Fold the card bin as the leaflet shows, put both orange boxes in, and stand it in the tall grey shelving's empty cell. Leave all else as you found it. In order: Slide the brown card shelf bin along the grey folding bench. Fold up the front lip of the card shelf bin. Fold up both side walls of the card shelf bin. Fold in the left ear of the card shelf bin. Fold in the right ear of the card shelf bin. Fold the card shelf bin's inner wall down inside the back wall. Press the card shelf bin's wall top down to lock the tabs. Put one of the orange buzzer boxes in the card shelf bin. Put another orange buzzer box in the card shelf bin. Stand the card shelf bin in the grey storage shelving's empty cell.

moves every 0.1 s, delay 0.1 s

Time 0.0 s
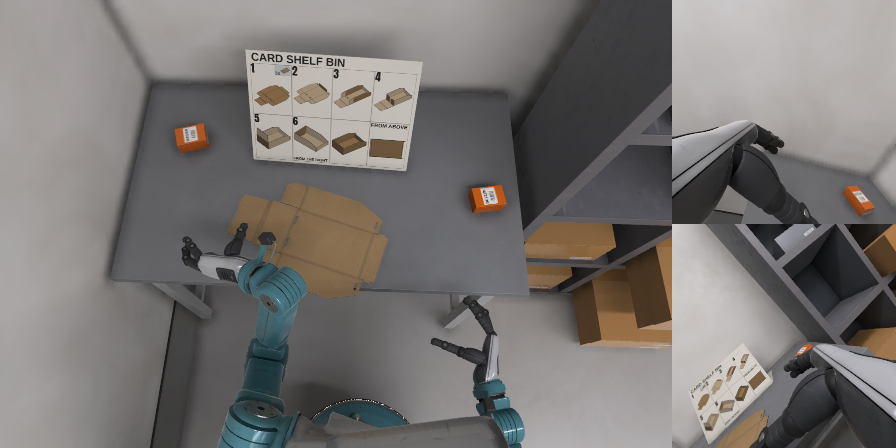C568 R572759295426508567567502574096t515488623i521606624m504606625e597777175 L447730333475551582596500529096t515512623i521394624m504394625e470773275

hold
Rm500498500
Ri498500500m500481499
Ri496500500m500456485
Ri495500500m501445462
Rm502459456
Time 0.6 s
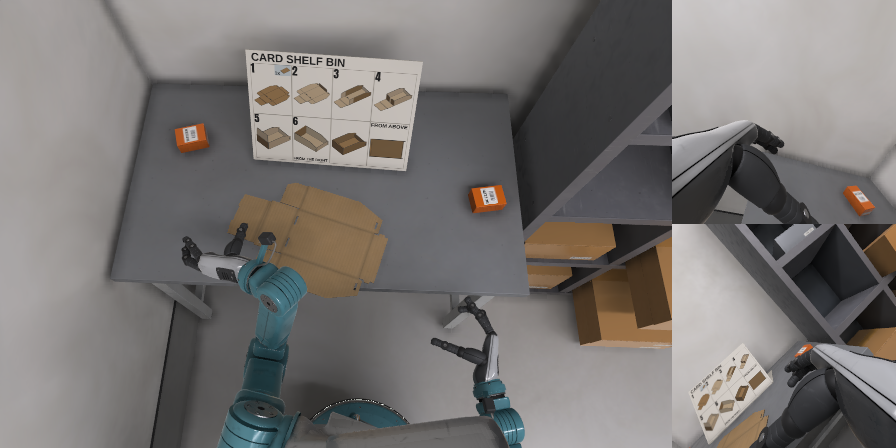C568 R572759295426508567567502574086t515488623i518605624m504572617e597777175 L447730333475551582596500529096t515512623i521394624m504394625e470773275

Ri498500500m502482469
Rm501496487
Rm500499493
Rm500500495
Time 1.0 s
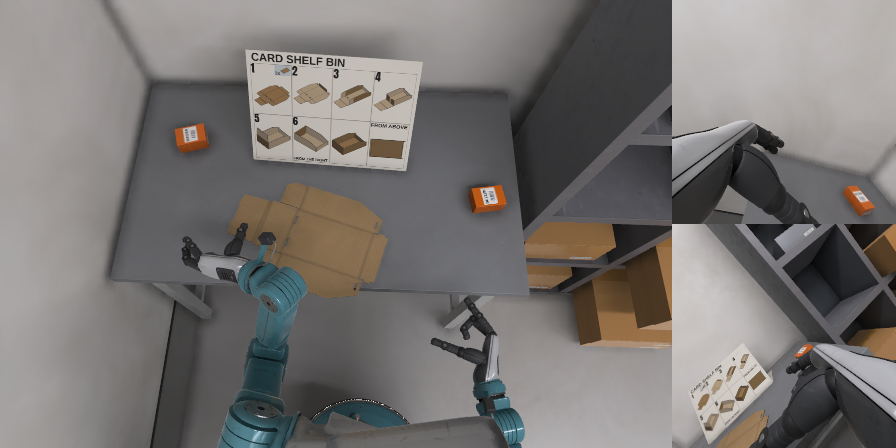C568 R572759295426508567567502574072t515488623i516605624m506544579e597777175 L447730333475551582596500529096t515512623i521394624m504394625e470773275

R500497500e496498500 L500497500e509498498
R500489500e490491499 L500489499e521492495
R500480499e486484499 L500480499e528483493
R500476499e486481500 L499476499501500500500e529477492
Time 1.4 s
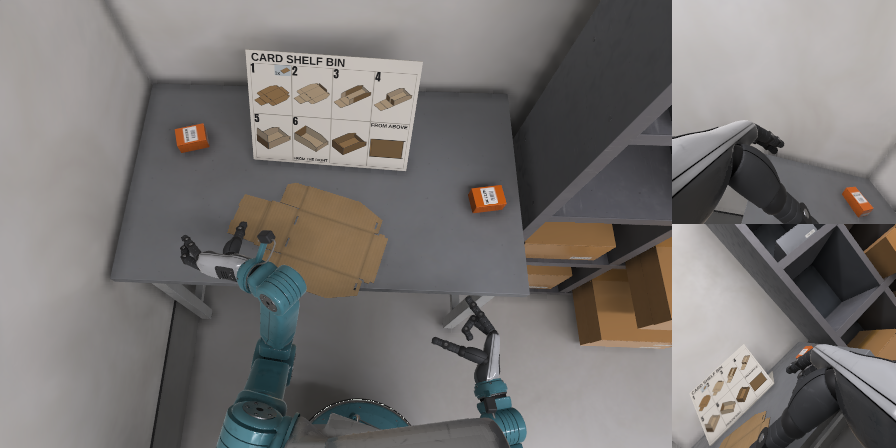C568 R572754294426508567567502574072t515488623i516605624m506544574e594773175 L447725333475551582596500529096t515512623i521394624m504394625e478769274

R500478500e488481500 L500478500e526477492
R500483501e490481500 L501483501e523479489
R500491501e491487500 L500491501e520486491
Re494495500 L500498500499500500500e514495495
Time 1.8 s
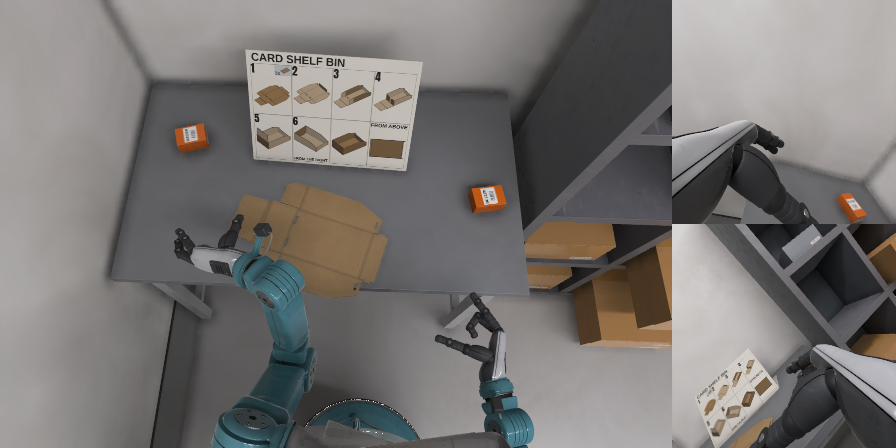C568 R572747294426508566567502574072t515488623i516605624m506544574e590767176 L447718333475551583596500529096t515512623i521394624m504394625e486761271

hold
hold
hold
hold
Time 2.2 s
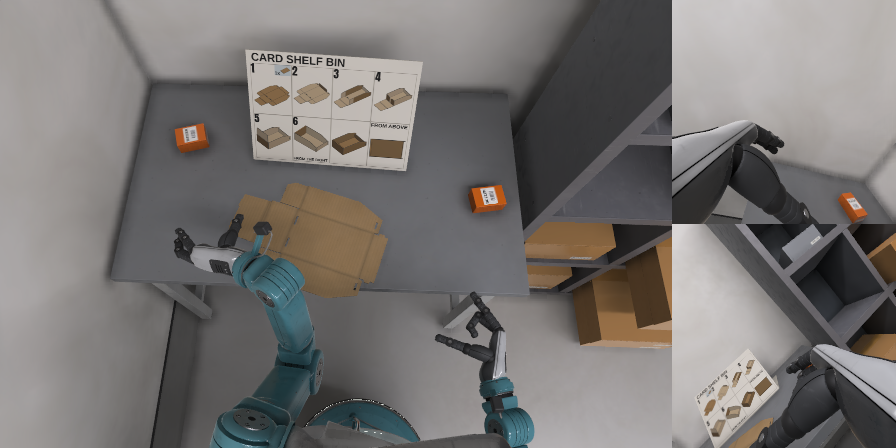C568 R572747295426508567567502574072t515488623i516605624m506544574e588766175 L447718333475551582596500529096t515512623i521394624m504394625e490760270

R500500500 B502496504
B506485513
B511471526
B516458536
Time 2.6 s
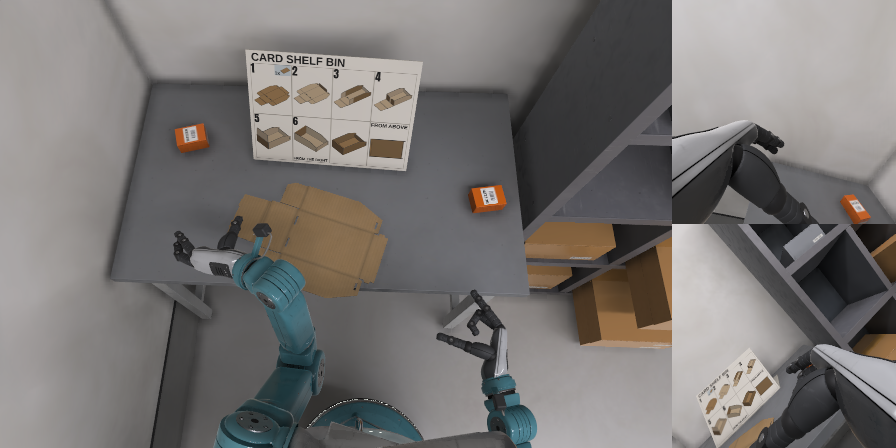C568 R574747297423509563564502577072t515488623i516605624m506544574e596766178 L448718330472551581594500533096t515512623i521394624m504394625e494760269

B520451543
L501500501 B521449545
B520452543
B517459536
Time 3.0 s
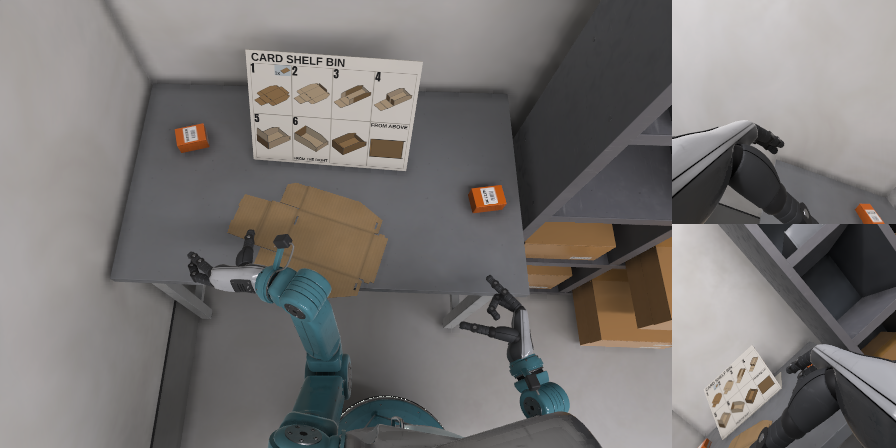C568 R584747304416508554554502584072t515488623i516605624m506544574e616766187 L455718322462551577590500544096t515512623i521394624m504394625e505760266

B512470527
B506484515
hold
hold
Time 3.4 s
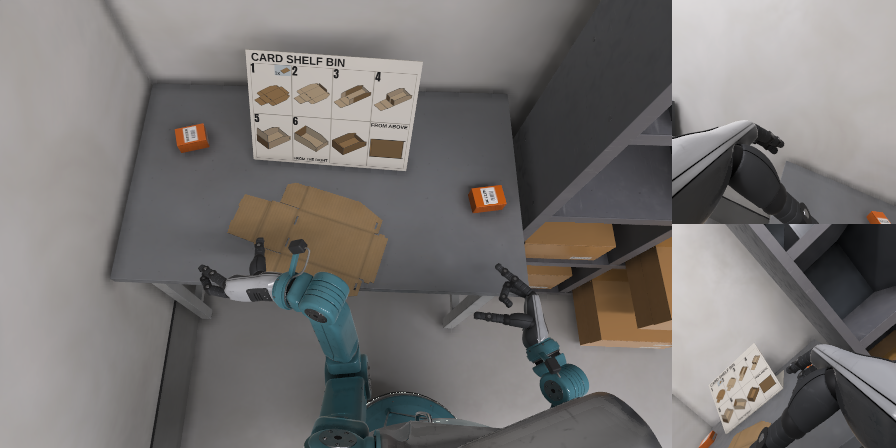C568 R589747308413508548548502588072t515488623i516605624m506544574e633766196 L460718317457551574586500550096t515512623i521394624m504394625e515760266

hold
hold
hold
hold
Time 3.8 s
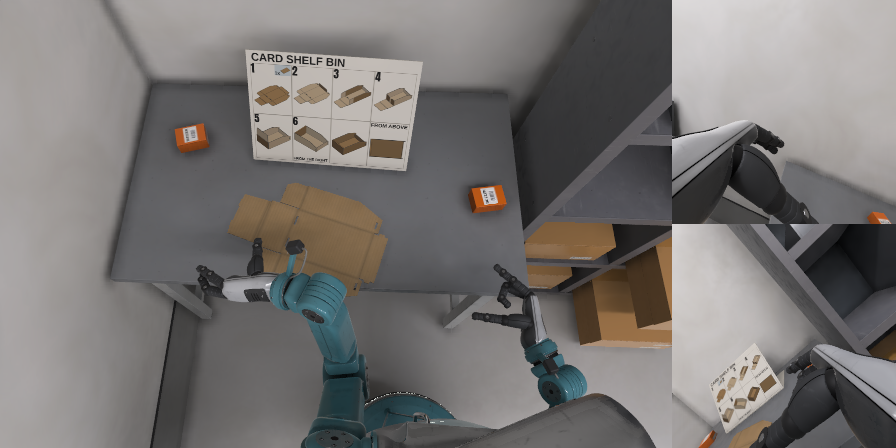C568 R589747308413508548548502588072t515488623i516605624m506544574e632766196 L459718317457551574587500550096t515512623i521394624m504394625e514760266

hold
R504502503499499498500t500505501i500495501 L500500506504498500500t500495501i500505501m500506500e492501499
R509504506498497496500t500511501i499489501e520502512 L499501512508497501500t500489501i500511501m500511500e486502497
R511505509497496495500t500512501i500489501e527501516 L497501518512495501500t500489501i500512501m500512500e492502497
R513506510496496494500t500511499i500488495e526500518 L498501523514493502500t500487500i500512500m500512500e498501498
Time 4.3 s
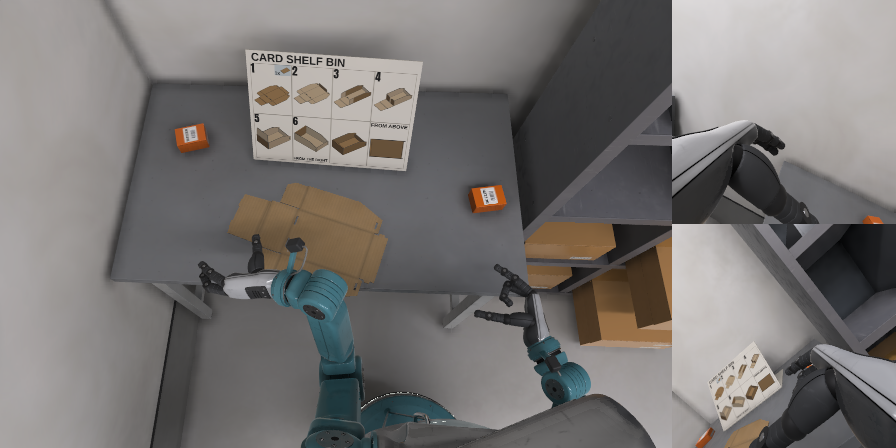C568 R591748310412513545546502589060t515496624i515597625m506544574e639767200 L458718321454545577585497553087t515504624i521403626m504402625e511761265

R515507511495496493500t500510494i500487488e528499521 L498500525513495507500t500488500i500511500m500512500e489503495
R516508512495495492500t500512487i501486483e532497523 L498499525511498513500t500488500i500511500m500512500e475505491
R517505511496494491500t501511484i501491487e534493523 L499498523508500516500t500496500i500502500m500501500e469504489
R518501509497494490500t499505491i500497494 L501497521506501517500t501484499i500509500m500504500e473502490
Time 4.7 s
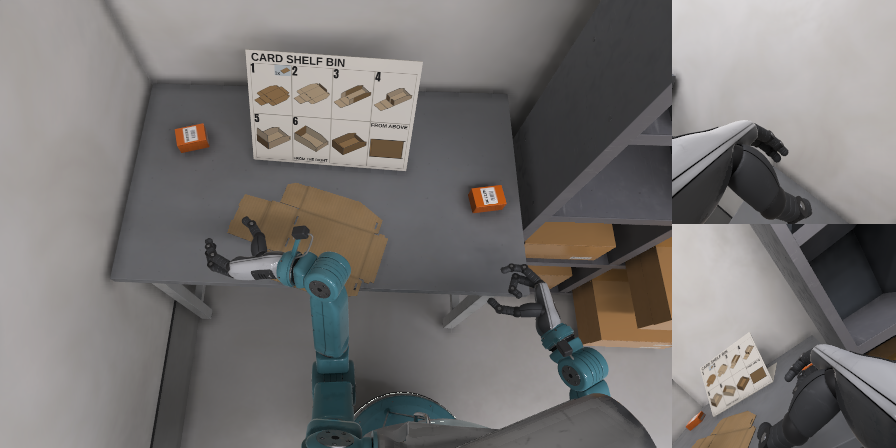C568 R596752314411523539541503591038t516509619i516581614m506544574e648766207 L457717330446527580582496557061t515492624i521415626m504415625e506762263

R519497506497494490500t500505494i500499499 L502497520505503518500t500497500i500504500m500504500
R518496505498493490500t500505498i500496499m500500499 L503497520504504518500t500498500
R518495504499493490500t500501498i500499500m500499500 L504496519503505517500m500503500
R518494502499493491500t500501499i500498499 L505496518503506517500
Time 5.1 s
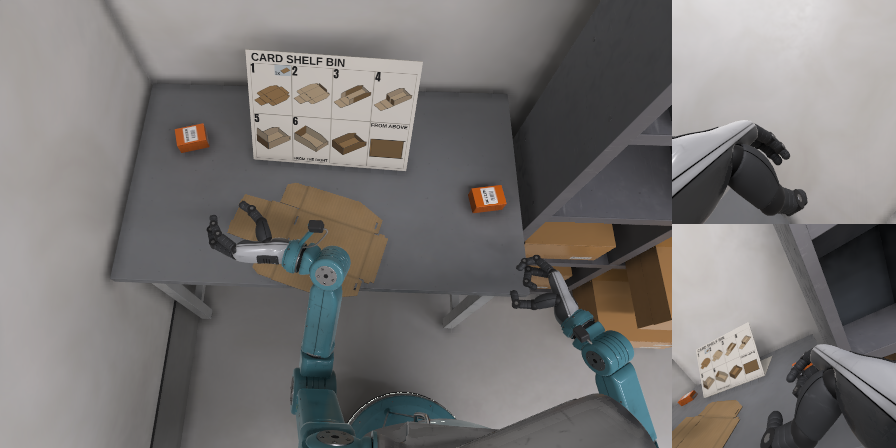C568 R604752316412538529532501595028t516517608i516576608m506544574e663761216 L458715339444506583582514555049t516484624i521421626m504419625e496762259

R517493501500493491500i500502500m500500501 L505496517502506518500
R516493500500492491500 L506497517501506518500
R515493500500492491500 L507498517500507517500
R515494500501492491500 L507499517499507517500
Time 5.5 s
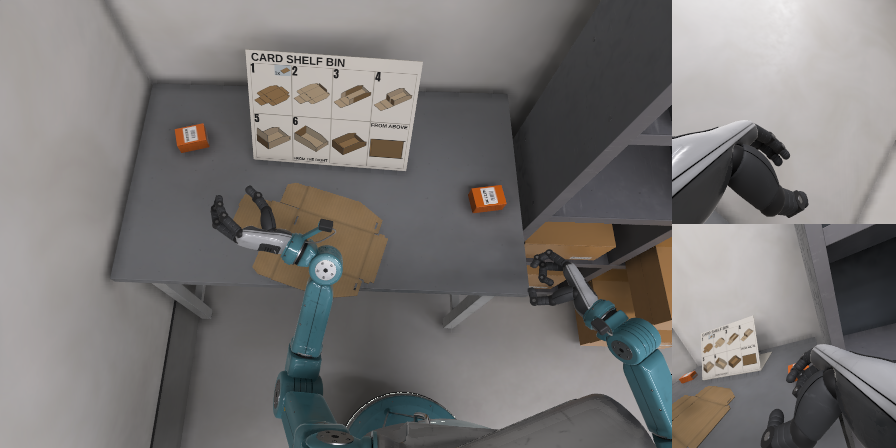C568 R612749317416550520522498598027t516518607i516576607m506543575e676752221 L460713347452490587580534549050t516485624i521421626m504420625e488761257

R515495500501492491500 L508499517499508517500
R514495499502492492500 L508500517498508517500
R513495499502492492500 L509502516497508517500
R512496499502491492500 L509503516497508517500e477489499
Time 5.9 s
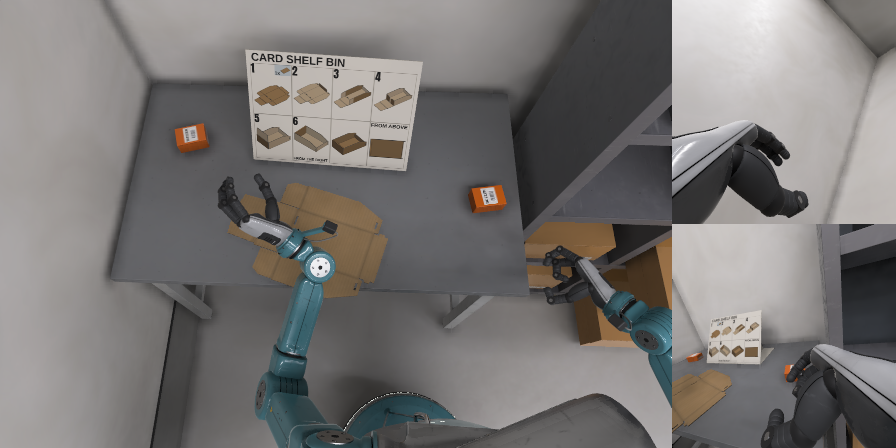C568 R618747316421560511509494599027t516518607i516576607m506544575e685743224 L464712355465481592574555539050t516485624i521421626m504420625e480759256

R511497499502491493500 L509504516496508516500
R511498498503491493500 L508505516495508516500
R511499498503491493500 L508507515494508516500
R510500499503491493500 L508508514493508516500
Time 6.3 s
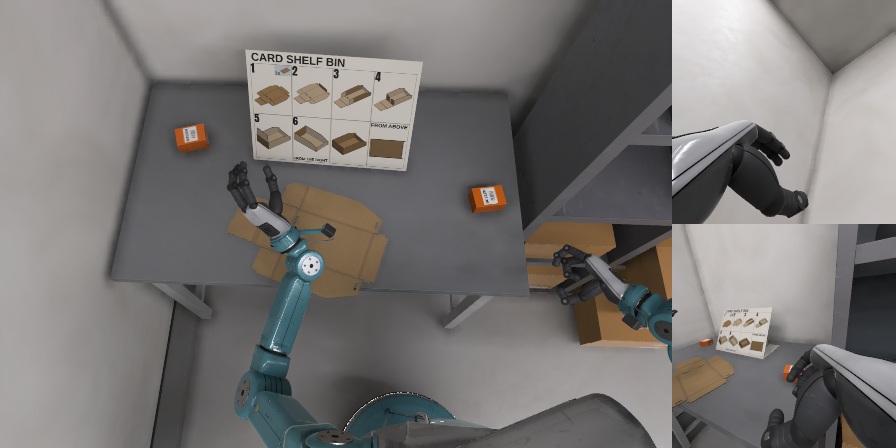C568 R624746315428570502493490599027t516518607i516577607m506544575e690736226 L469714363483480597560576526050t516485624i521421626m504421625e469753256

R509501499504491493500 L509509515493508515500
R508502498504490494500 L508510515492508515500
R508503499504490494500 L506512513491507515500
R507504499504491494500 L505515512490507514500
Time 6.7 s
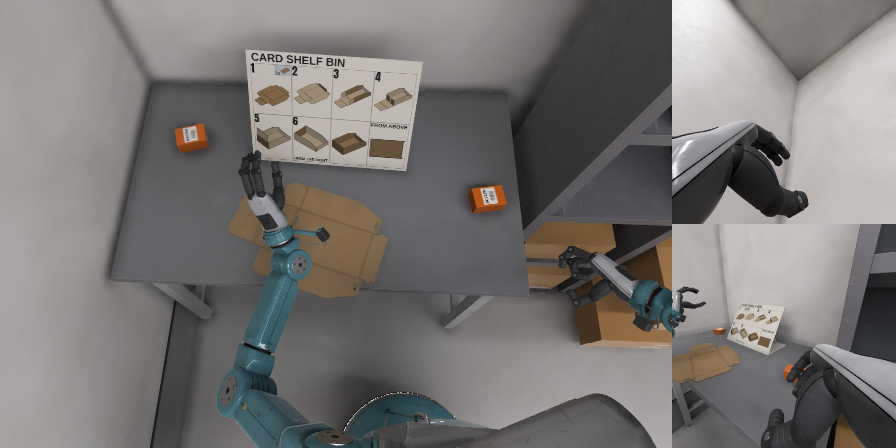C568 R628747314435576498480486597027t516518607i516577607m506544575e691734228 L473718369496488599545588513050t516485624i521421626m504421625e464749257

R506505499504491495500 L504516513490507514500
R506505499504490495500 L504516513490507514500
R505506499505490495500 L502517512489506514500
R505507499505491495500 L500518511488505514500
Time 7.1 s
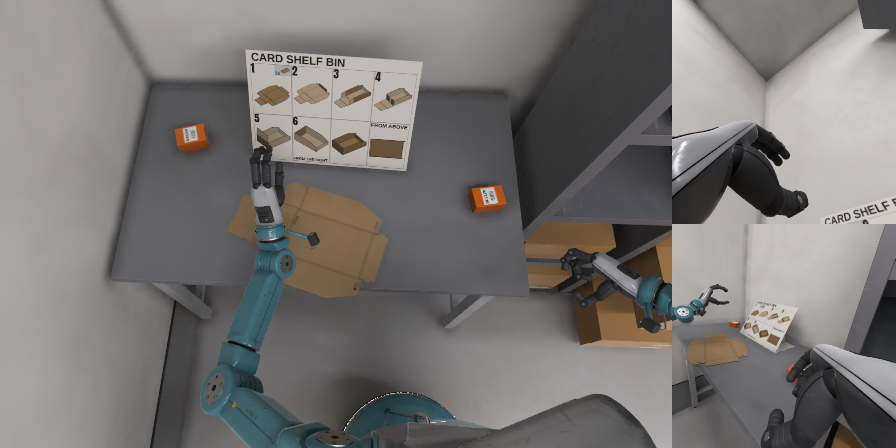C568 R631749314442581494465482592027t516518607i516577607m506544575e691734229 L475725374507503600526596495050t516485624i521421626m504421625e458743257

R504508499505491495500 L499519510487504513500
R504509500505490496500 L498520509486504512500
R503510500505490496500 L497521509486504513500
R503510500505491496500 L496521508487504513500
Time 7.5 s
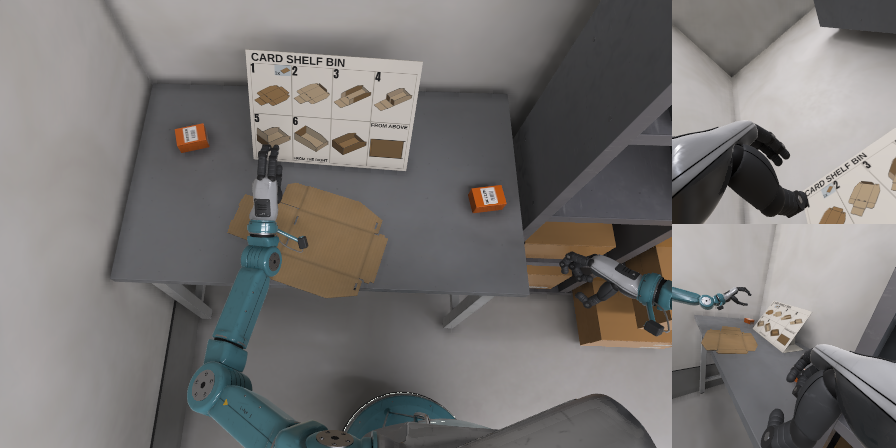C568 R633753313448585492451478584027t516518607i516577607m506544575e690734231 L475734379511524597506597476050t516485624i521421626m504421625e454738258

R503511499506491496500 L493522506486503512500
R502512500506490497500 L490522505485502511500
R502513500506490497500 L489522504485501511500
R501513500506491497500 L489523504485501511500
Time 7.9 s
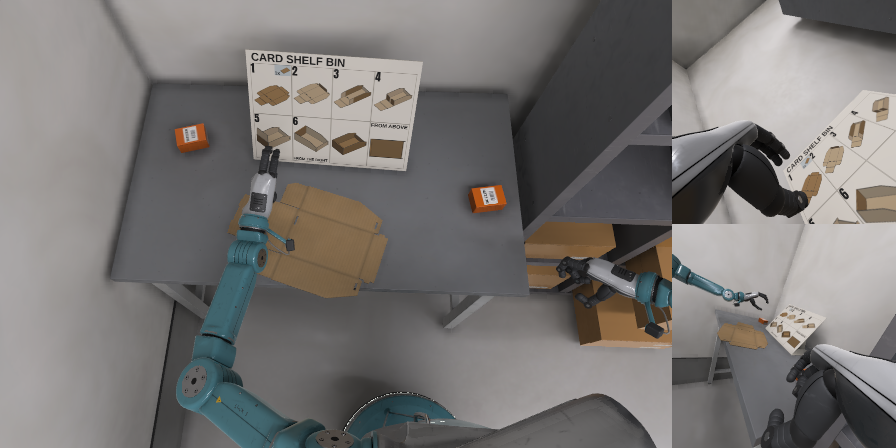C568 R635758313454589493438474574027t516518607i516577607m506544575e688736233 L472745381509545589487589456050t516485624i521421626m504421625e451733259

R501513500506491497500 L488523503484500510500
R501514500507490497500 L486521502484499510500
R501514501507490497500 L485521500484499510500e508512501
R500514501506491498500 L482521498484498510500e510514502
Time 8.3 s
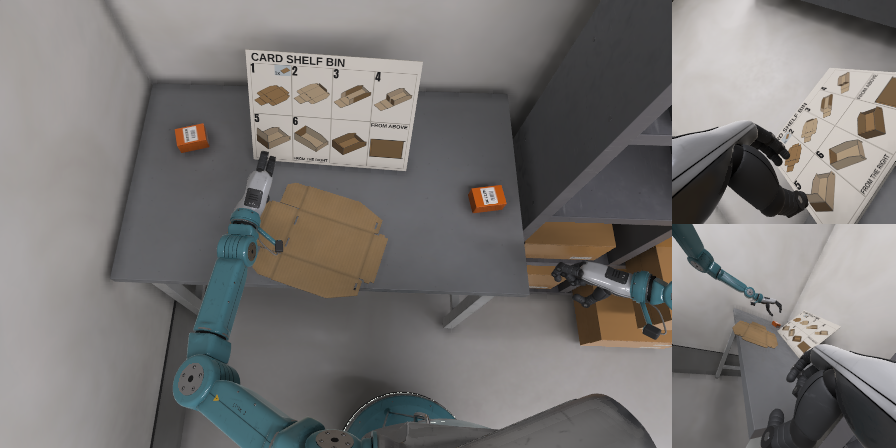C568 R635763313459591495427470562027t516518607i516577607m506544575e686739234 L466755382501565576474574437050t516485624i521421626m504421625e450731261

R500515501506491498500 L479522498484497510500e508508504
R500515500507491498500 L479522498484497509500e505500508
R499515501507491498500 L480520496484496509500e503496508
R499515501507491498500 L479518494484495509500
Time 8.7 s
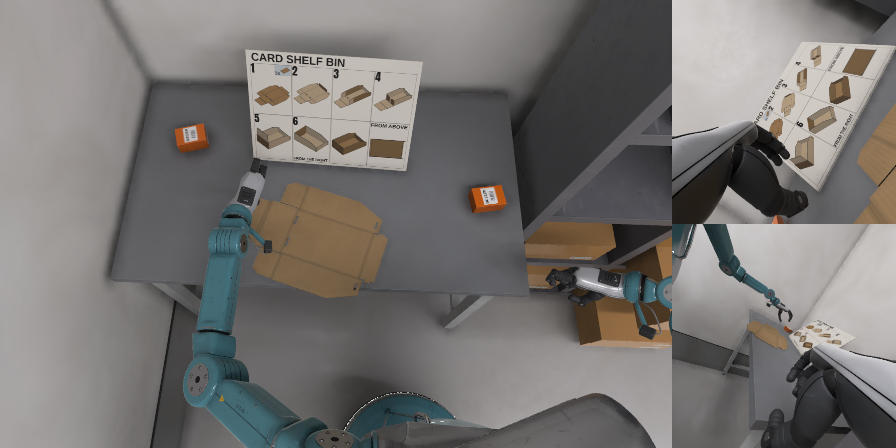C568 R635771314462593500418466546027t516518607i516577607m506544575e683742236 L457766380487582556467549419050t516485624i521421626m504421625e454734263

R499515501508491499500 L477516493484495508500
R499516500507491499500 L476516491484494508500
R500515500506492499500 L476515491485494509500
R500513501506493499500 L477515491485494508500
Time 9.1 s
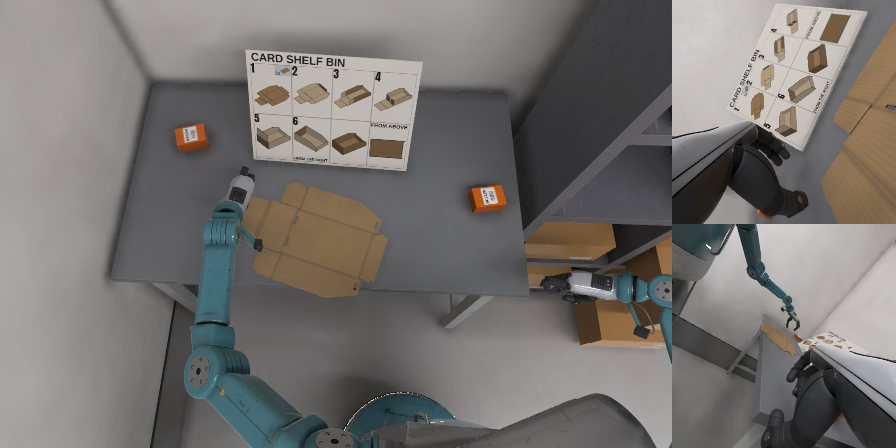C568 R635777314463593505412464531027t516518607i516577607m506544575e680745238 L446774376472590534470525408050t516485624i521421626m504421625e454731267

R501511501505494499500 L481514494488495506500
R501509501504496499500 L486513496491496505500
R500505501502498500500 L493507498495498503500
R500502500 L498502499
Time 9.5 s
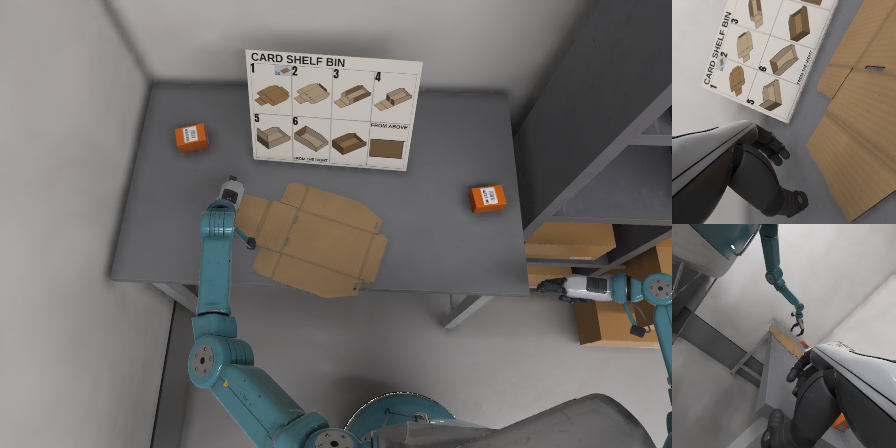C568 R635782315464593508410463522027t516518607i516577607m506544575e679746239 L439779373463591518474508404050t516485624i521421626m504421625e456730271

hold
hold
L500512500499500500500
L501523500498499501500
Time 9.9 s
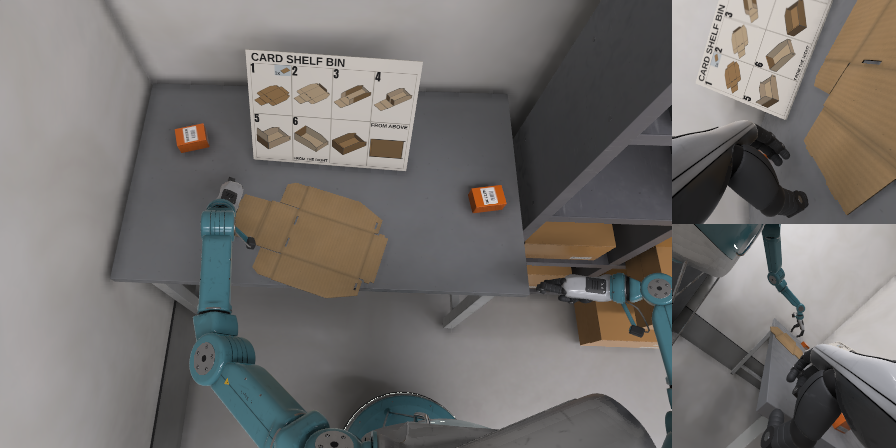C568 R635782315463593508410462521027t516518607i516577607m506544575e679746239 L438780373462591516475506403050t516485624i521421626m504421625e457730271

L502523500
L503516499500500500500
L509509496
L515504494499500499500
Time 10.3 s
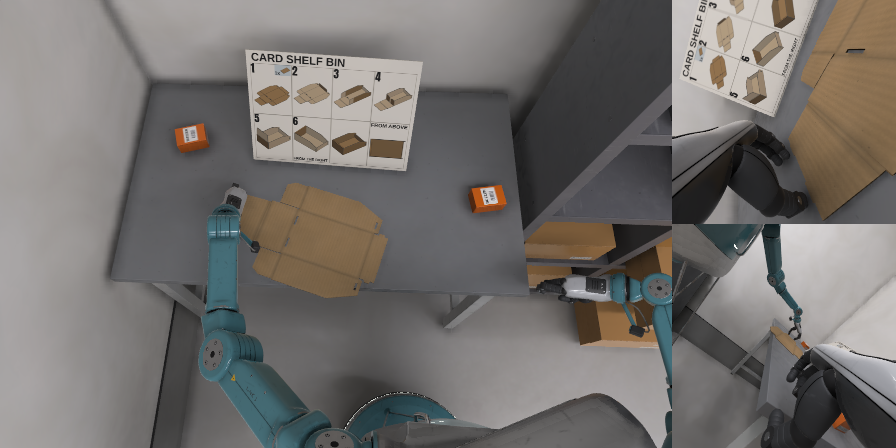C568 R635782315463593508410462521027t516518607i516577607m506544575e679746239 L440788372462591515475505403050t513485624i521421626m504421625e460733272

L523503492499500498500
L530503490499500497500
L533503488498501497500t503501500
L533503488498501496500
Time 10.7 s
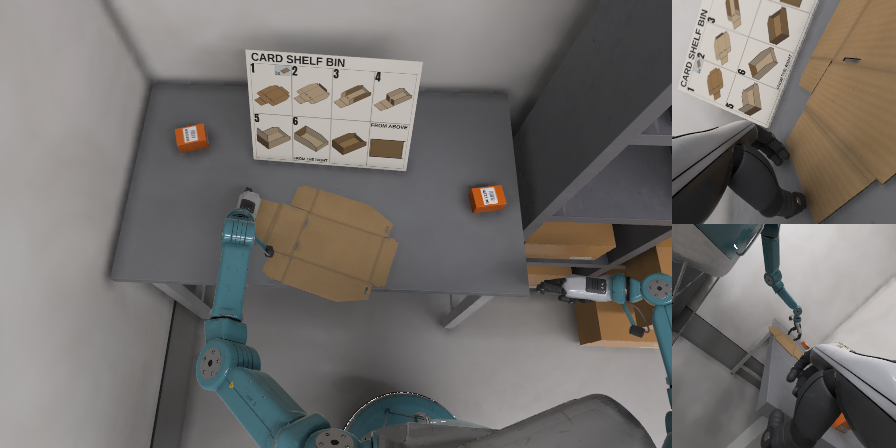C568 R635782315463593508410462521027t516518607i516577607m506544575e679746239 L450788369464592514475505403050t513485624i521421626m504421625e458735269

L533503489t504501500
L534504489498500496500
L535503488498500496500i501500500
L534504488498500496500t504500501
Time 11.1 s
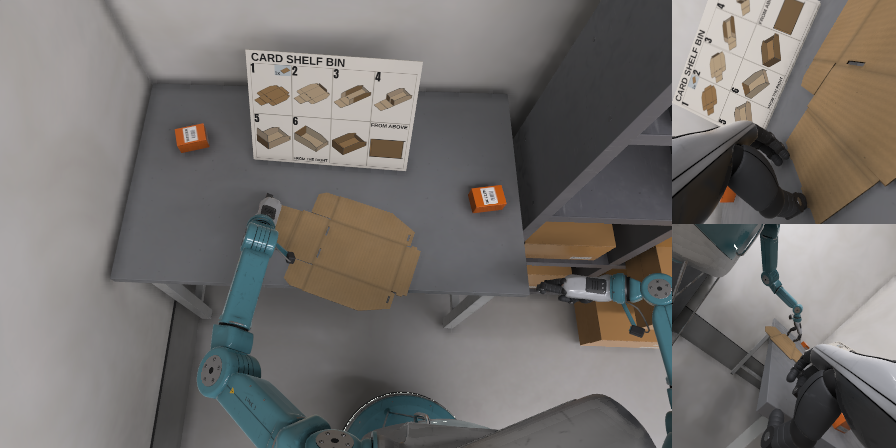C568 R635782315463593508410462521027t516518607i516577607m506544575e679746239 L464788364468594512475504403050t514486624i521421626m504421625e458738265

L533504487t504500501
L533504486498500497500
L533504485498499496500t505500500
L531504484499498496500i501499499
